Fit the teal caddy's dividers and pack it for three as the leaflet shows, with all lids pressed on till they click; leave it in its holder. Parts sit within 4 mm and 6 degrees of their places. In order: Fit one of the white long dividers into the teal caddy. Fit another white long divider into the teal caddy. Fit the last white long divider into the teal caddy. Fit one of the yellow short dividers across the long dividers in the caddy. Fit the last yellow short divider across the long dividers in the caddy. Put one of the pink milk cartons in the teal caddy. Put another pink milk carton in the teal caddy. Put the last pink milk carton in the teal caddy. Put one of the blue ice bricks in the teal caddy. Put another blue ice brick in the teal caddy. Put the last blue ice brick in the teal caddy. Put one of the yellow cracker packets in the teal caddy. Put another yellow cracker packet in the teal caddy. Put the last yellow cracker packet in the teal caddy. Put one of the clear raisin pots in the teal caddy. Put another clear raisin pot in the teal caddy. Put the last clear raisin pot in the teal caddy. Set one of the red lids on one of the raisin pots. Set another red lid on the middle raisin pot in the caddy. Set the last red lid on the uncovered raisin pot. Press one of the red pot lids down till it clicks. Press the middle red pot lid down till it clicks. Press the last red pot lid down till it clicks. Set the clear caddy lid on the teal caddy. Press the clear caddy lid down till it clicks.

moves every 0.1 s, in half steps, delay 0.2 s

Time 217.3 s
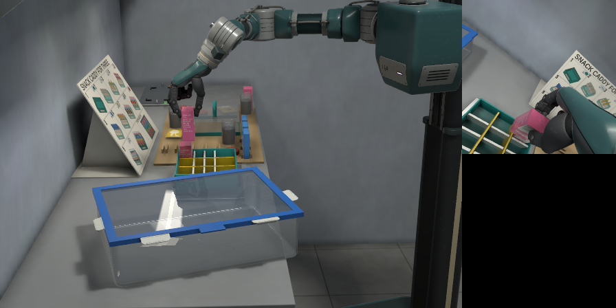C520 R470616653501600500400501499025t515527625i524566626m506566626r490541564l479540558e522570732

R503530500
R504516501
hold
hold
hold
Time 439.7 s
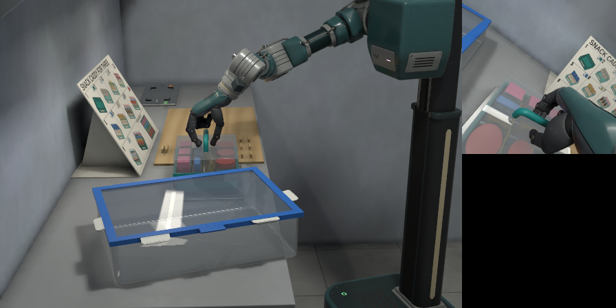C520 R483633648498600498400499505022t514529623i524565625m506565625r490540566l479539559e531598726

R500482503t502511498i499495499m500494498r500500497l501500497
R502474501t501500501i500501501m500502501r500500501l501500500
Ri500503501r500500502l500500501
Rt500493502r500500502
Rt500497500l500500501
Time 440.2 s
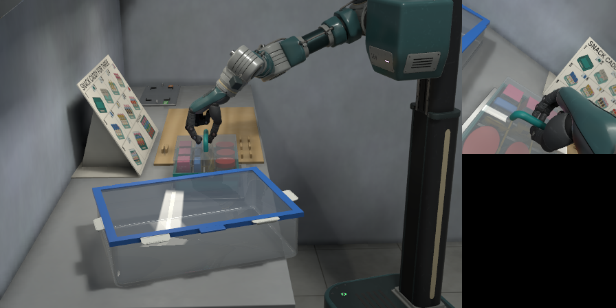C520 R482630648499600499400499505016t515532624i523563625m506563624r490540565l479539558e530597726

R503500500
Rt500507500i500495500m500495500
Rt500506500
Ri500495500m500495500
Rt500505500i500495500m500495500
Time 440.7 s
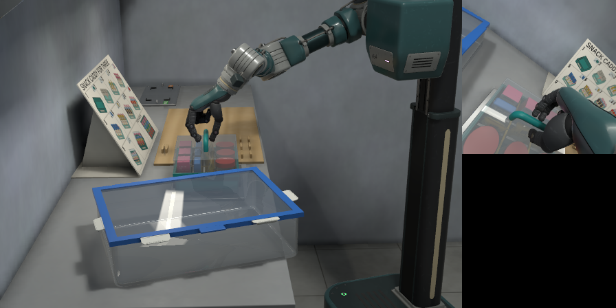C520 R482630648498600499400498505015t515532625i524562626m506562625r490540566l479539560e530597726

Rt500505500i500495500m500495500
Rt499500500i500495500m500495500
Ri500494500m500494500
Rt500499499i500494499m500499499
Rt501507498i500498499m500498498
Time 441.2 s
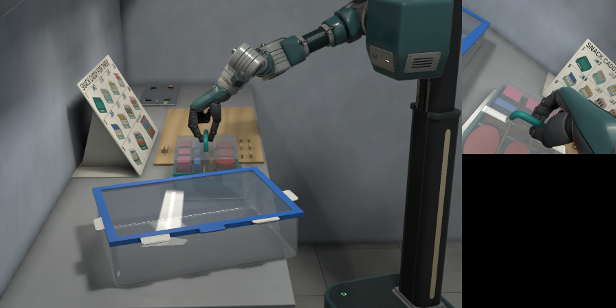C520 R482630648498600499400498505007t515534625i524556626m507557626r490540566l479539560e530597726

Rt501513496i499498498m499497497r500501498l500501498
Rt502518495i498496498m499494497r500500497l501500497
Ri498494497m499493497l501500497
Rt502514496r500500497l501500497
Rr500500497
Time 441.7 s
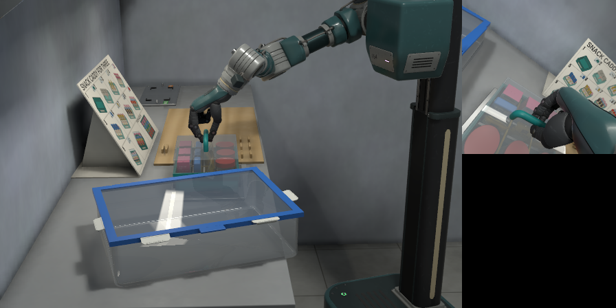C520 R482630648499600499400499505003t515537624i523554625m506556625r490540564l479539558e530597726

Ri499494498r500500497l500500498
Rr500500497l500500498
hold
Rt501514495r500501497l500501498
hold
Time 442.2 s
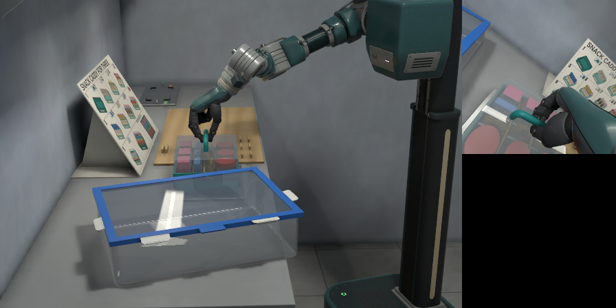C520 R482630648498600499400499505003t515537624i523554625m506555625r491540559l479540553e530597726

R500494500
R500492500r499501499l500501499
R502490501
hold
Rr500501499l500501499
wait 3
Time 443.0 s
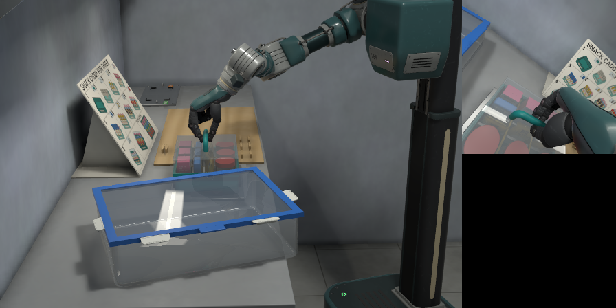C520 R482630648499600499400499505003t515537624i523554625m506555625r490542557l478542551e530597726

R503494500t501507498i499497499m500496498
R503496500t500499500i500499500m500499500
Ri500501500m500501500
Rt500499500i500502500m500502500
Rt500499500i500502500m500502500
Rt500498500i500503500m500503500
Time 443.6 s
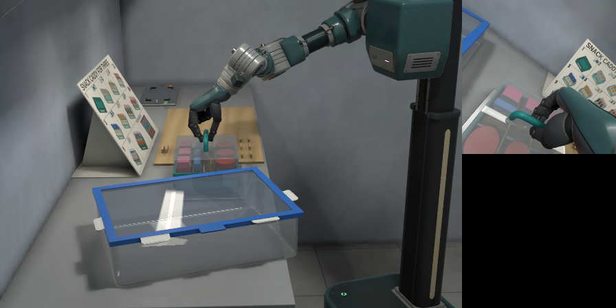C520 R482630648498600499400498505007t515534625i524555625m506557626r490542556l478542551e530597726

Rt500492499i500509499m500509499r500500503l500499503
Rt500490499i500511500m500510499r500499504
Rt500494499r500497505l501498506
Rt500498500r500499505l500499503
Rr500500504l500500503
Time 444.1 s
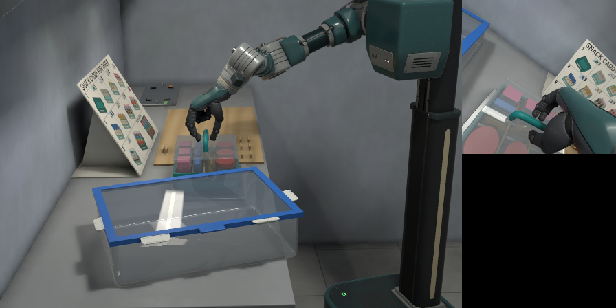C520 R482630648498600499400498505028t514525624i524567625m506567625r490541560l478540554e530597726

Rr500501503l500500502
R502486501r500500502
R502460501r500500502e492476497
R498432506499500502500l501500501e487464500
R495410516500500503500r500500501e484456508
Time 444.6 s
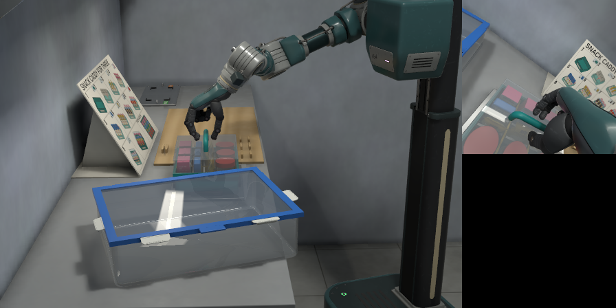C520 R482628648499600499400499505028t515525624i524568625m506568625r490540565l478540558e530596726

R486420542501500506500e480466530
R472452574500498510500l500499501e480490565
R460488597500498513500e484512592
R458504603499498514500e489516602
R461510603499498514500e497518602
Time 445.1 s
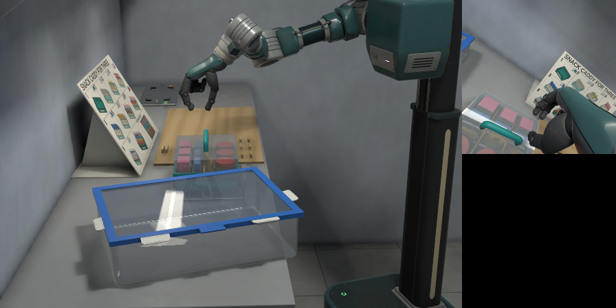C520 R477611659493600499400493504028t515525624i524568625m506568625r490540566l479539559e525589734

R461510603502498514500e502514601
R461510603502500514500e509512599
R459510602501500516500e514510598
R459510602499498514500e520508597
R460510605500498513500e525506593
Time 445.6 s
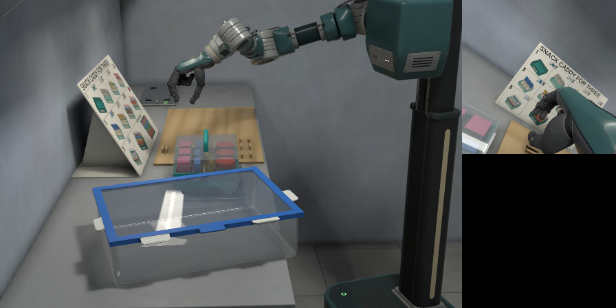C520 R464614690478597499403478503028t515525624i524568625m506568625r490540566l479539560e526593766

R460510605501498516500e529502589
R459510602501498516500
R459510602499498514500
R461510603499500514500
R461510603501500516500
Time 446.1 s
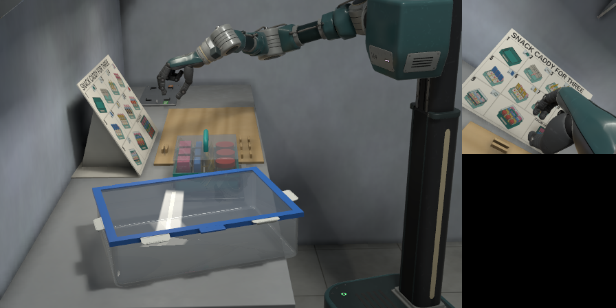C520 R454616715466594499406466501028t515525624i524568625m506568625r490540566l479539560e532594785

R461508603501498516500e540490564
R460508605501498516500e539488559
R460510605501498516500e536488552
R461512603499500514500e533492542
R461510603499500514500e531492535
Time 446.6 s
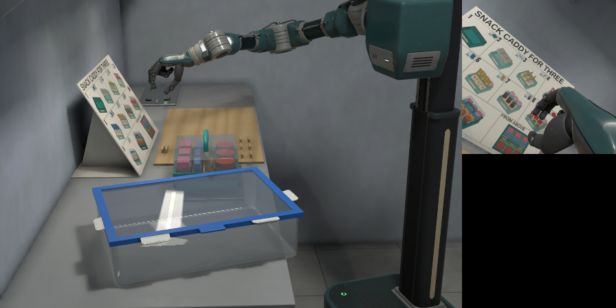C520 R442619744454589499411454500028t515525624i524568625m506568625r490540566l479539560e543592803

R459514599499498514500e525496526
R456522589502498514500e515504514
R454532568502500511500
R453544543500500507500
R460546520
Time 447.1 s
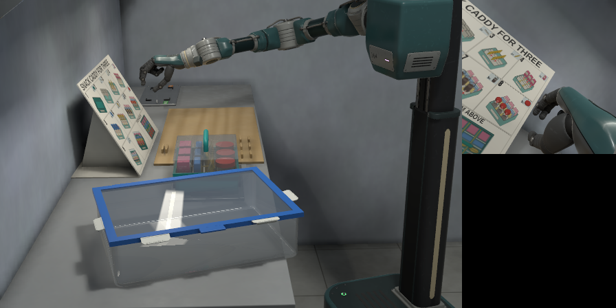C520 R429624771443582499418443499028t515525624i524568625m506568625r490540566l479539560e549592811

R471540506500500503500
R481526498
R492514497
R498504499
R501500498
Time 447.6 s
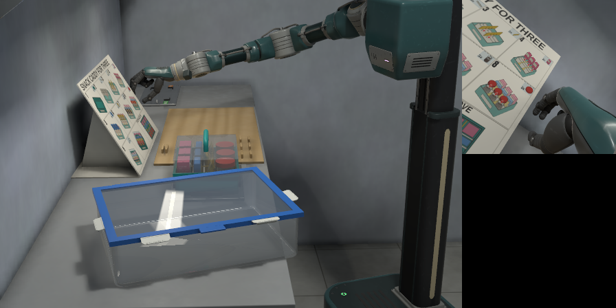C520 R421633774441581499419441499028t515525624i524568625m506568625r490540566l479539560e546597805

hold
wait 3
R502496497
hold
hold
hold
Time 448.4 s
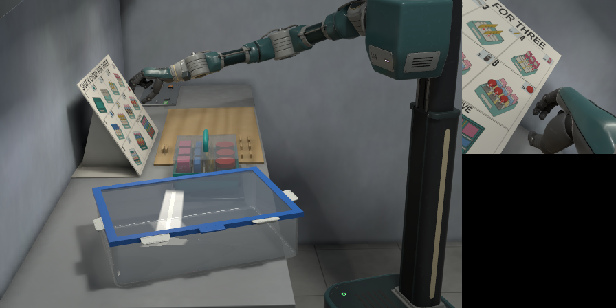C520 R421634774441581499419441499028t515525624i524568625m506568625r490540566l479539560e546597804

R504498488
R504496478
R503498472
R503498472
R504498471
R504498471
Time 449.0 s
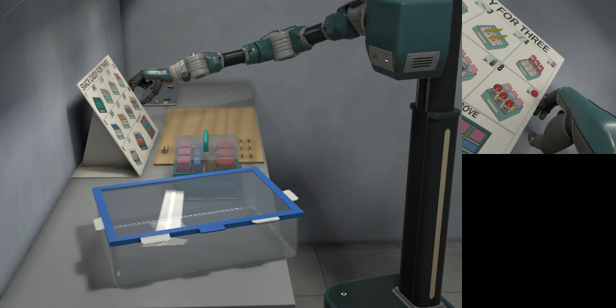C520 R421634770441581499419441499028t515525624i523568625m506568625r490540566l479539560e545598803

R503498472
R503498472
R503498472
R505498474
R505498474
